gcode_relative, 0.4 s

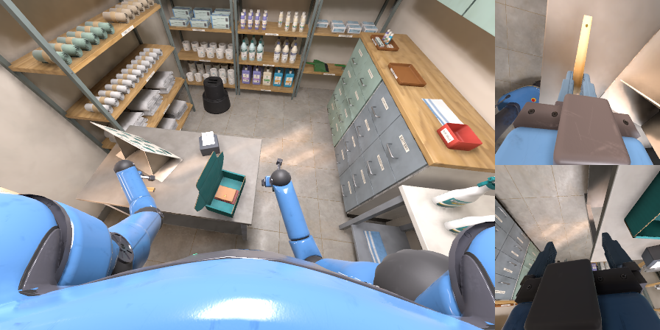R 490 -105 129, 37 0 -93, -6 100 -3, 90. L 447 620 68, 0 26 -97, 100 -3 -1, 18. Base. Camera 100 5 899, 54 3 -84, 6 -100 0

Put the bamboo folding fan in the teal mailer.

T2 G91 G1 X-11.9 Y-76.3 Z54.9 A2.5 B5.4 C-12.6 S0.5
